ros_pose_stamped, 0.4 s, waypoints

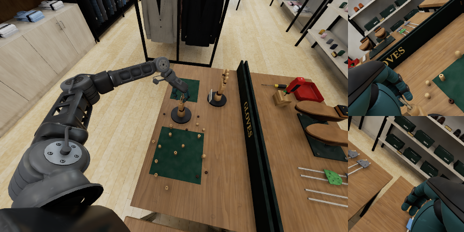R 422 -458 1123, 0 1 -100, 76 -65 0, 56, tips 15 11 124, 24 82 125, 6 82 125, -10 41 66. L 534 436 951, 2 -5 -100, -57 82 -5, 28, tips 15 -26 124, 24 -69 125, 6 -68 125, -10 -41 62. Base. Head 53 56. Camera 203 57 1521, 34 45 -83, 80 -60 0
right_pose: {position: {x: 0.4219, y: -0.4579, z: 1.1228}, orientation: {x: -0.909, y: -0.418, z: -0.004, w: 0.004}}
right_gripper: {position: 0.0556}
right_thumb: {thumb_x: 0.0153, thumb_y: 0.0113, thumb_z: 0.1245}
right_index: {index_x: 0.0242, index_y: 0.0817, index_z: 0.1255}
right_middle: {middle_x: 0.0063, middle_y: 0.0820, middle_z: 0.1253}
right_ring: {ring_x: -0.0099, ring_y: 0.0406, ring_z: 0.0659}
left_pose: {position: {x: 0.5344, y: 0.4359, z: 0.9512}, orientation: {x: -0.297, y: 0.955, z: -0.024, w: 0.002}}
left_gripper: {position: 0.0277}
left_thumb: {thumb_x: 0.0145, thumb_y: -0.0256, thumb_z: 0.1245}
left_index: {index_x: 0.0237, index_y: -0.0688, index_z: 0.1254}
left_middle: {middle_x: 0.0061, middle_y: -0.0678, middle_z: 0.1253}
left_ring: {ring_x: -0.0102, ring_y: -0.0407, ring_z: 0.0624}
base: {forward: 0.0000, left: 0.0000, turn_left: 0.000}
head: {pan: 0.926, tilt: 0.979}

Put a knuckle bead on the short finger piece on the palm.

right_pose: {position: {x: 0.4218, y: -0.4580, z: 1.1229}, orientation: {x: -0.909, y: -0.418, z: -0.004, w: 0.004}}
right_gripper: {position: 0.0557}
right_thumb: {thumb_x: 0.0152, thumb_y: 0.0114, thumb_z: 0.1245}
right_ring: {ring_x: -0.0099, ring_y: 0.0406, ring_z: 0.0660}
left_pose: {position: {x: 0.5347, y: 0.4356, z: 0.9651}, orientation: {x: -0.297, y: 0.955, z: -0.024, w: 0.002}}
left_gripper: {position: 0.0261}
left_thumb: {thumb_x: 0.0150, thumb_y: -0.0271, thumb_z: 0.1245}
left_index: {index_x: 0.0236, index_y: -0.0677, index_z: 0.1254}
left_middle: {middle_x: 0.0066, middle_y: -0.0666, middle_z: 0.1253}
left_ring: {ring_x: -0.0102, ring_y: -0.0400, ring_z: 0.0697}
